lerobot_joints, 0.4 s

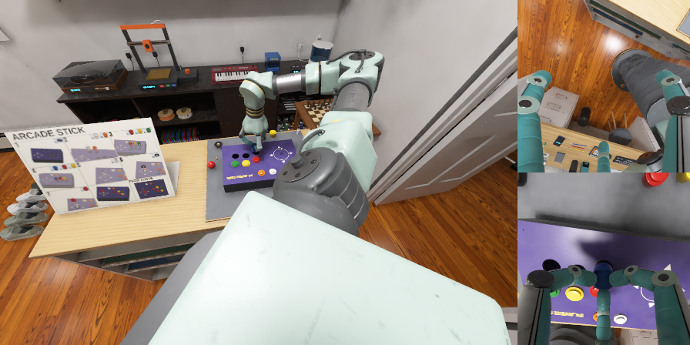R joints 48 95 -62 111 -119 90 -23, 316 -532 108, 0 0 -100, -97 -24 0, 18, tips 0 -19 132, 15 8 133, -14 8 133. L joints 133 40 -94 98 -106 139 -80, 403 206 472, 0 0 -100, 0 -100 0, 142, tips 0 82 147, 71 -41 147, -71 -41 147. Torso joints 397. Base. Head -62 52. Camera 60 -69 604, 28 -55 -79, -89 -46 0
{"right_j1.pos": 47.6, "right_j2.pos": 95.1, "right_j3.pos": -61.5, "right_j4.pos": 111.5, "right_j5.pos": -118.6, "right_j6.pos": 90.1, "right_j7.pos": -22.8, "right_grip.pos": 13, "right_thumb_x.pos": 0.0, "right_thumb_y.pos": -18.7, "right_thumb_z.pos": 132.5, "right_index_x.pos": 15.1, "right_index_y.pos": 8.0, "right_index_z.pos": 132.6, "right_middle_x.pos": -13.7, "right_middle_y.pos": 7.7, "right_middle_z.pos": 132.6, "left_j1.pos": 133.3, "left_j2.pos": 39.7, "left_j3.pos": -93.9, "left_j4.pos": 97.6, "left_j5.pos": -105.9, "left_j6.pos": 138.8, "left_j7.pos": -80.0, "left_grip.pos": 100, "left_thumb_x.pos": 0.0, "left_thumb_y.pos": 82.0, "left_thumb_z.pos": 146.6, "left_index_x.pos": 71.1, "left_index_y.pos": -41.1, "left_index_z.pos": 146.5, "left_middle_x.pos": -71.1, "left_middle_y.pos": -41.1, "left_middle_z.pos": 146.5, "t1.pos": 396.6, "forward.pos": 0.0, "left.pos": 0.0, "turn_left.pos": 0.0, "pan.pos": -62.4, "tilt.pos": 51.8}

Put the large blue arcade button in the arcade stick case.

{"right_j1.pos": 46.9, "right_j2.pos": 95.0, "right_j3.pos": -62.6, "right_j4.pos": 111.4, "right_j5.pos": -118.4, "right_j6.pos": 87.9, "right_j7.pos": -21.9, "right_grip.pos": 2, "right_thumb_x.pos": 0.0, "right_thumb_y.pos": -13.6, "right_thumb_z.pos": 129.4, "right_index_x.pos": 8.0, "right_index_y.pos": 3.3, "right_index_z.pos": 127.7, "right_middle_x.pos": -6.9, "right_middle_y.pos": 3.7, "right_middle_z.pos": 127.7, "left_j1.pos": 133.3, "left_j2.pos": 39.7, "left_j3.pos": -93.9, "left_j4.pos": 97.6, "left_j5.pos": -105.9, "left_j6.pos": 138.8, "left_j7.pos": -80.0, "left_grip.pos": 100, "left_thumb_x.pos": 0.0, "left_thumb_y.pos": 82.0, "left_thumb_z.pos": 146.6, "left_index_x.pos": 71.1, "left_index_y.pos": -41.1, "left_index_z.pos": 146.5, "left_middle_x.pos": -71.1, "left_middle_y.pos": -41.1, "left_middle_z.pos": 146.5, "t1.pos": 396.6, "forward.pos": 0.0, "left.pos": 0.0, "turn_left.pos": 0.0, "pan.pos": -62.3, "tilt.pos": 51.8}
